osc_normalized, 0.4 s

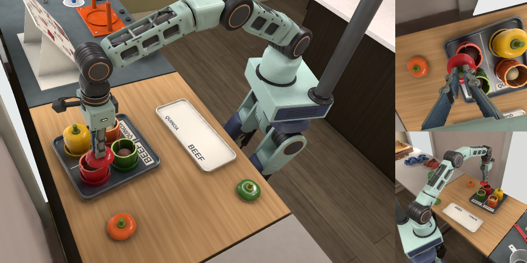R 661 242 158, 6 2 -100, 33 -94 0, 12. Base. Camera 617 839 872, -25 -64 -73, -96 23 12

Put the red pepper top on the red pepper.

[0.116, -0.106, -0.027, 0.003, -0.004, -0.006, 0.86, 0.000, 0.000, 0.000]
